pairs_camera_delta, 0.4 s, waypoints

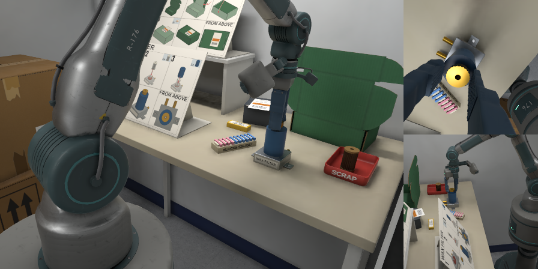R 199 -28 839, -4 91 41, -41 36 -84, 42. Camera 432, 3 -91 -41

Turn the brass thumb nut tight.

position x=+17 y=+1 z=+0 rotation rx=+1.3 ry=-45.2 rz=-20.2 grip=-13
